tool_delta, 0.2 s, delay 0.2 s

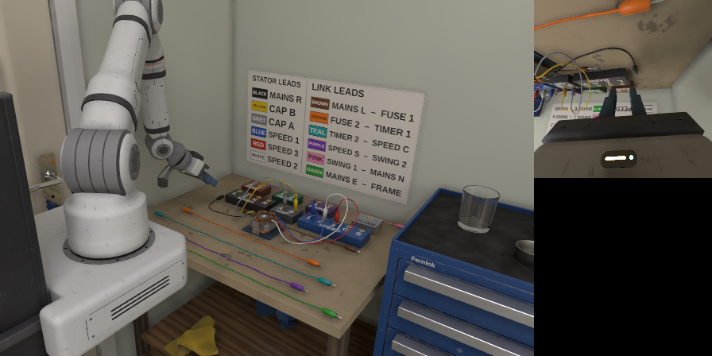R -161 513 1267, 57 67 47, -69 8 72, 23. Base. Camera 602, 1 36 93, 100 -3 0

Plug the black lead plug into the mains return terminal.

R520515517475487491500 B500500500
